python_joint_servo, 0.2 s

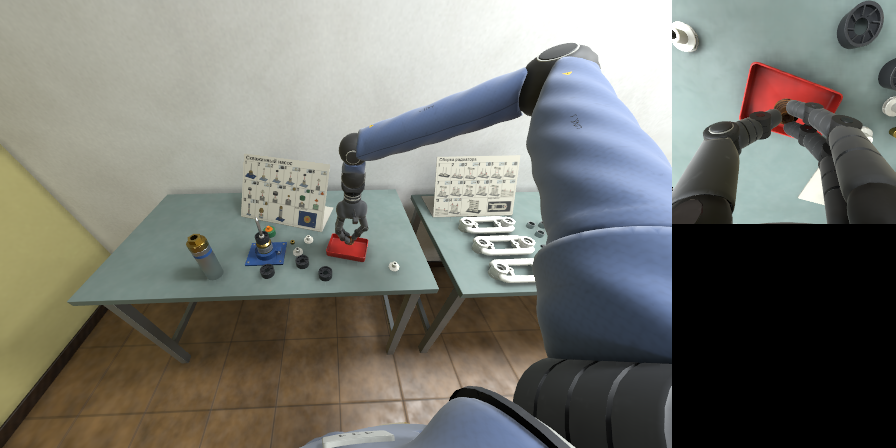R joints 111 40 -126 109 -64 8 80, 731 -258 86, 0 0 -100, 24 97 -1, 4, tips 0 -15 176, 15 12 177, -15 11 178. Torso joints 643. Base. Head -16 41. Camera 137 -29 707, 72 -21 -66, -28 -96 0
arm.servo_j([1.935, 0.690, -2.206, 1.894, -1.118, 0.140, 1.389])
arm.gripper.move(0.004)
arm.move_thumb(0.000, -0.015, 0.176)
arm.move_index(0.015, 0.012, 0.177)
arm.move_middle(-0.015, 0.011, 0.178)
torso.move(0.643)
base.move(0.000, 0.000, 0.000)
head.move(-0.281, 0.716)

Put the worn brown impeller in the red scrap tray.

arm.servo_j([1.856, 0.699, -2.175, 1.874, -1.117, 0.083, 1.369])
arm.gripper.move(0.000)
arm.move_thumb(0.000, -0.010, 0.175)
arm.move_index(0.015, 0.008, 0.176)
arm.move_middle(-0.015, 0.008, 0.177)
head.move(-0.278, 0.717)
